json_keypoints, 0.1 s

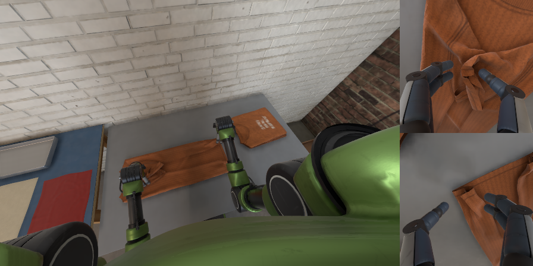R 503 -256 84, -5 1 -100, -95 31 5, 65, tips 0 -42 146, 12 40 146, -12 40 147. L 367 247 47, -9 0 -100, 95 30 -8, 46, tips 0 32 145, 12 -32 146, -12 -32 146. Base. Head -15 58. Camera 99 -18 855, 51 -14 -85, -26 -97 0
{"right": {"points": [509.8, -257.0, 203.7, 544.0, -269.3, 81.7, 462.9, -243.1, 86.1], "thumb": [0.0, -41.9, 145.6], "index": [11.5, 40.5, 146.4], "middle": [-11.5, 40.4, 146.5]}, "left": {"points": [377.0, 246.3, 166.3, 398.1, 256.5, 44.0, 334.9, 236.6, 49.6], "thumb": [0.0, 31.7, 145.1], "index": [11.5, -31.7, 146.4], "middle": [-11.5, -31.9, 146.2]}, "base": [0.0, 0.0, 0.000], "head": [-0.260, 1.013]}

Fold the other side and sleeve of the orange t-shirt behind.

{"right": {"points": [509.8, -257.1, 203.8, 543.9, -269.4, 81.7, 462.8, -243.1, 86.2], "thumb": [0.0, -42.2, 145.6], "index": [11.5, 40.9, 146.4], "middle": [-11.5, 40.0, 146.5]}, "left": {"points": [373.5, 245.4, 165.3, 391.3, 254.5, 43.3, 334.6, 236.7, 48.3], "thumb": [0.0, 27.3, 145.1], "index": [11.5, -27.3, 146.4], "middle": [-11.5, -28.0, 146.2]}, "base": [0.1, 0.0, 0.000]}
